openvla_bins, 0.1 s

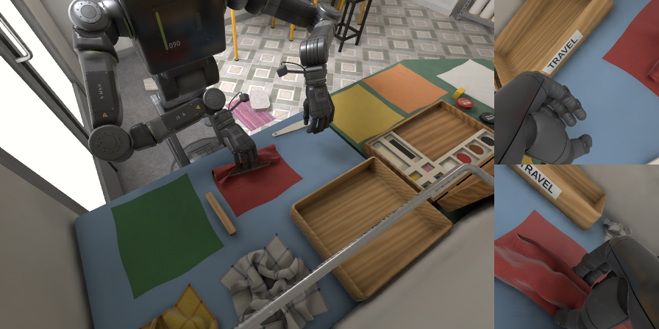R 8 -9 783, 20 74 65, 58 44 -68, 26, tips 17 17 126, 22 60 127, 4 56 127, -13 53 123, -28 50 109. L 203 -128 781, -1 50 86, -29 -83 48, 18, tips 15 -30 124, 21 -63 125, 4 -63 125, -12 -63 122, -28 -66 109. Base. Camera 663, -2 -57 -82

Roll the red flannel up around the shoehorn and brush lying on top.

128 128 128 128 128 128 28 128 128 128 128 128 128 128 128 128 128 128 128 128 128 128 128 128 128 128 128 128 48 128 128 128 128 128 128 128 128 128 128 128 128 128 128 128 128 128 128
